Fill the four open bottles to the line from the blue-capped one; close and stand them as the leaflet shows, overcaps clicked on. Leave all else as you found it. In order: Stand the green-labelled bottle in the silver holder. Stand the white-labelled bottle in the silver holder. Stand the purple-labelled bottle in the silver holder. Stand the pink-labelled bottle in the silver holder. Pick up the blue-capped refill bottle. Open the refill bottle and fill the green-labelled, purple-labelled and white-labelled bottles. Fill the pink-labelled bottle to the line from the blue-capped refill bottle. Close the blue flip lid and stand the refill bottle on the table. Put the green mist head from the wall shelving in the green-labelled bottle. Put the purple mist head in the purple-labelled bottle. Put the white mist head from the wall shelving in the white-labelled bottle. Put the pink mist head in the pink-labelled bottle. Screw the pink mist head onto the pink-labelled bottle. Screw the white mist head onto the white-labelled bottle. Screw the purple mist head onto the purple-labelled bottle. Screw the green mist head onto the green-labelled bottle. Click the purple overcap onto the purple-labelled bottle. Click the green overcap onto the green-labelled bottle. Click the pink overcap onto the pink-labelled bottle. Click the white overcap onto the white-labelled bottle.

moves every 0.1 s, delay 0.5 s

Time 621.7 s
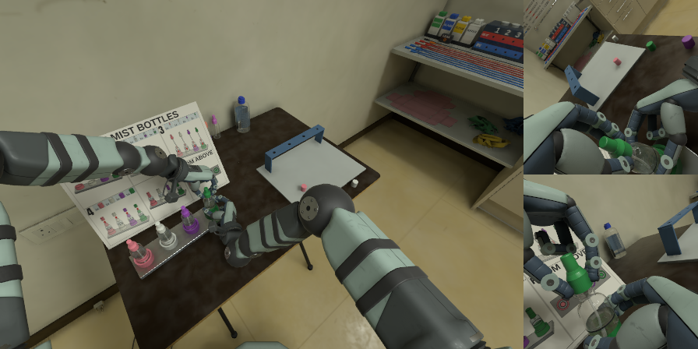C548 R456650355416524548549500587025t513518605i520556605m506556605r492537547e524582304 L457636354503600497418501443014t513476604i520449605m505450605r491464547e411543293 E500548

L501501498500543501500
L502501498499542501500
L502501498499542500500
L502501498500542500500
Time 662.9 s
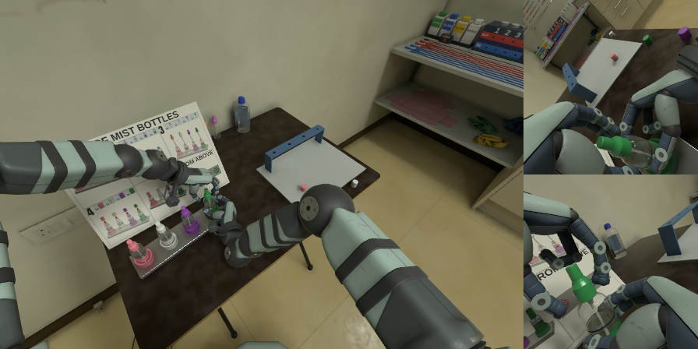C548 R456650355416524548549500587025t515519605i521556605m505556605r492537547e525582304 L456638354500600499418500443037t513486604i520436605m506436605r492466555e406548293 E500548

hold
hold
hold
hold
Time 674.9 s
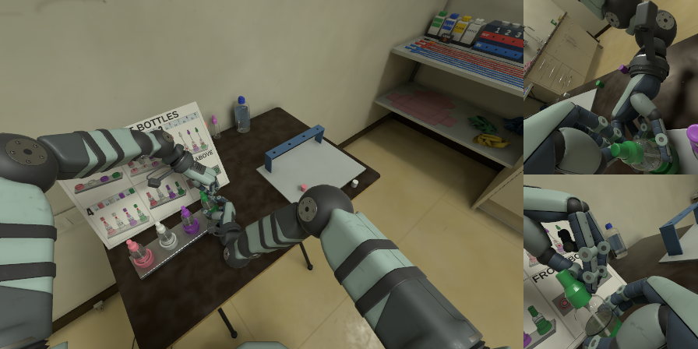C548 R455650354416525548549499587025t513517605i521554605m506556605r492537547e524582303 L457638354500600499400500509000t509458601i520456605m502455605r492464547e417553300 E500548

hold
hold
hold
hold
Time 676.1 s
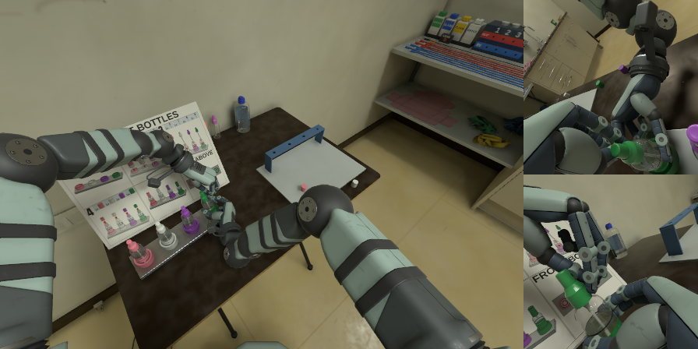C548 R455650354416525548549499587025t513517605i521554605m506556605r492537547e524582303 L457638354500600499400500509000t509458601i520456605m502455605r492464547e417553300 E500548

hold
hold
hold
hold
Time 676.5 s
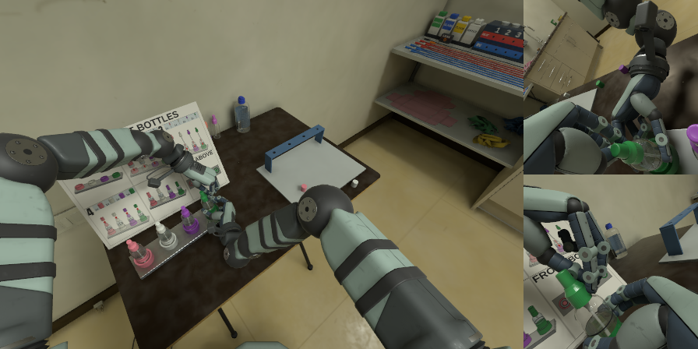C548 R455650354416525548549499587025t513517605i521554605m506556605r492537547e524582303 L457638354500600499400500509000t509458601i520456605m502455605r492464547e417553300 E500548

hold
hold
hold
hold
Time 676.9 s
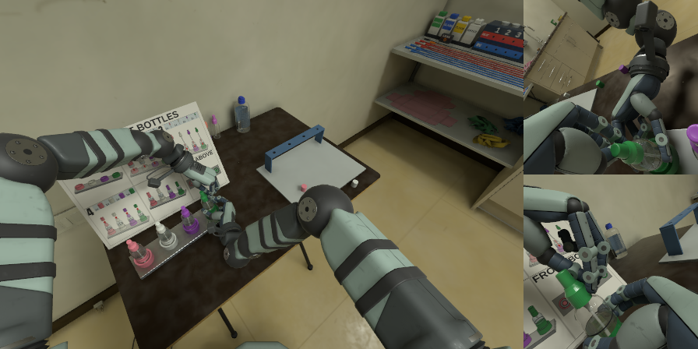C548 R455650354416525548549499587025t513517605i521554605m506556605r492537547e524582303 L457638354500600499400500509000t509458601i520456605m502455605r492464547e417553300 E500548

hold
hold
hold
hold
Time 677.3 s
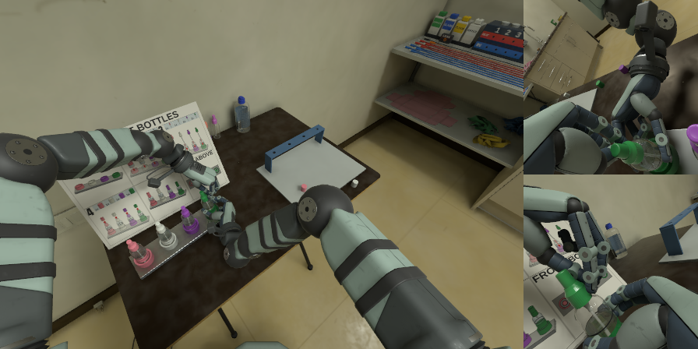C548 R455650354416525548549499587025t513517605i521554605m506556605r492537547e524582303 L457638354500600499400500509000t509458601i520456605m502455605r492464547e417553300 E500548

hold
hold
hold
hold
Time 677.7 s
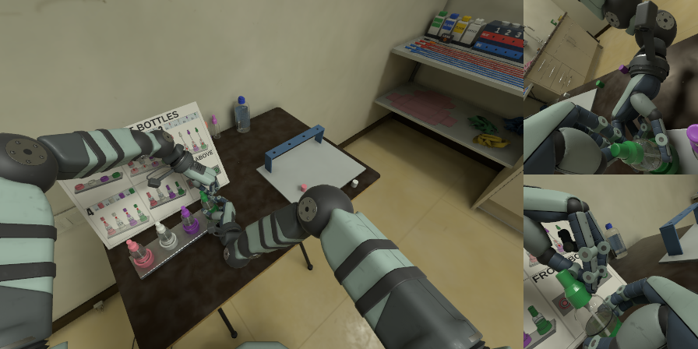C548 R455650354416525548549499587025t513517605i521554605m506556605r492537547e524582303 L457638354500600499400500509000t509458601i520456605m502455605r492464547e417553300 E500548

hold
hold
hold
hold
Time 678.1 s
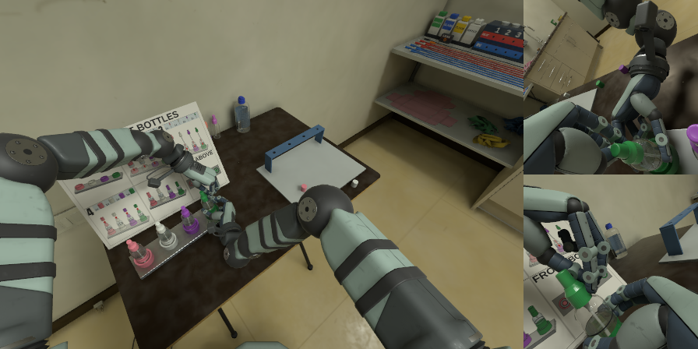C548 R455650354416525548549499587025t513517605i521554605m506556605r492537547e524582303 L457638354500600499400500509000t509458601i520456605m502455605r492464547e417553300 E500548

hold
hold
hold
hold
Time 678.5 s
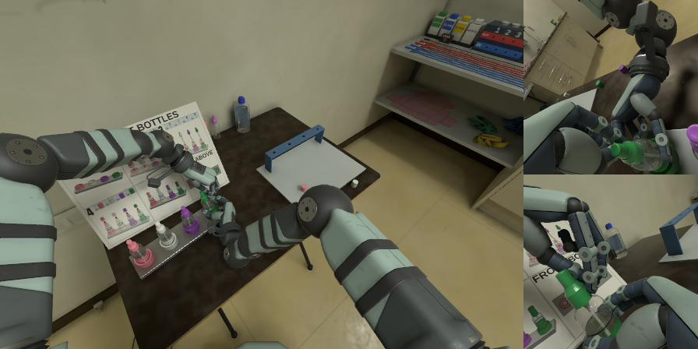C548 R455650354416525548549499587025t513517605i521554605m506556605r492537547e524582303 L457638354500600499400500509000t509458601i520456605m502455605r492464547e417553300 E500548

hold
hold
hold
hold
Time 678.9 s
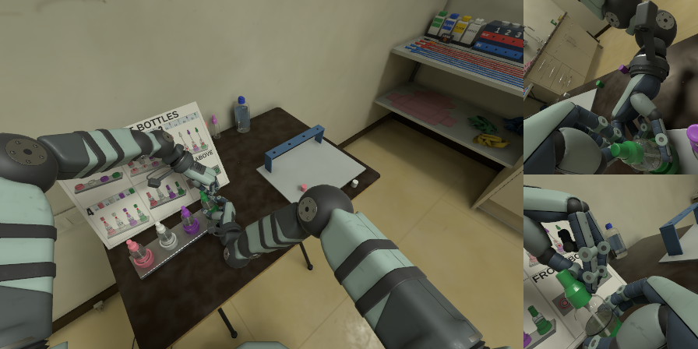C548 R455650354416525548549499587025t513517605i521554605m506556605r492537547e524582303 L457638354500600499400500509000t509458601i520456605m502455605r492464547e417553300 E500548

hold
hold
hold
hold
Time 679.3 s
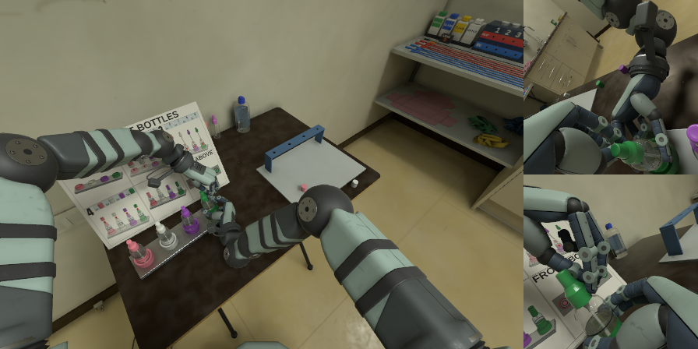C548 R455650354416525548549499587025t513517605i521554605m506556605r492537547e524582303 L457638354500600499400500509000t509458601i520456605m502455605r492464547e417553300 E500548

hold
hold
hold
hold
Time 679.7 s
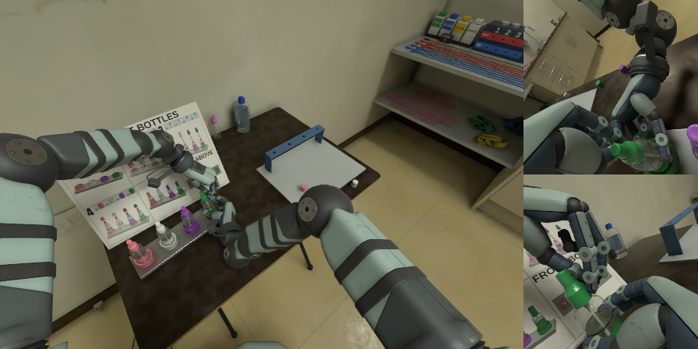C548 R455650354416525548549499587025t513517605i521554605m506556605r492537547e524582303 L457638354500600499400500509000t509458601i520456605m502455605r492464547e417553300 E500548

hold
hold
hold
hold
